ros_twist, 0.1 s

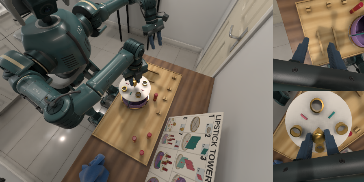R 430 15 180, 0 0 -100, 58 81 0, 26. L 437 281 211, 42 -21 -88, -45 -89 0, 42. Base. Camera 598 -297 701, -23 45 -86, 89 45 0

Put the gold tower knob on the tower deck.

right_twist: {linear: {x: -0.001, y: 0.000, z: -0.020}, angular: {x: 0.00, y: 0.00, z: 0.00}}
right_gripper: {position: 0.000}
left_twist: {linear: {x: 0.000, y: 0.000, z: 0.000}, angular: {x: 0.00, y: 0.00, z: 0.00}}
left_gripper: {position: 0.042}
cmd_vel: {linear: {x: 0.000, y: 0.000}, angular: {z: 0.00}}
